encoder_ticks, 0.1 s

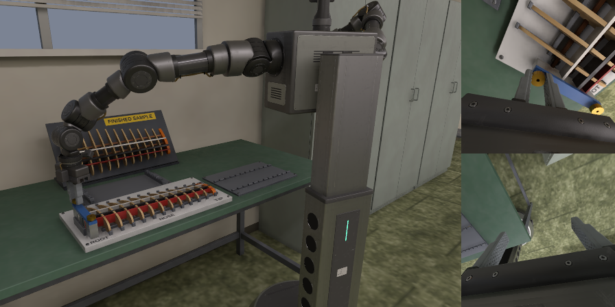R joints -48 140 30 110 -52 19 142, 492 -386 1128, 0 0 -100, 13 -99 0, 110. L joints 45 87 -109 46 -35 37 -167, 148 858 910, 0 0 -100, -82 -57 0, 22. Torso joints 869. Base. Camera -988 816 1383, 87 -39 -29, -41 -91 0
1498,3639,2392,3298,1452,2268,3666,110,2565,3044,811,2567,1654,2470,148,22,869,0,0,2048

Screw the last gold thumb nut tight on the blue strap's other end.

1498,3639,2392,3298,1452,2267,3666,110,2564,3044,812,2566,1654,2471,153,32,869,0,0,2048
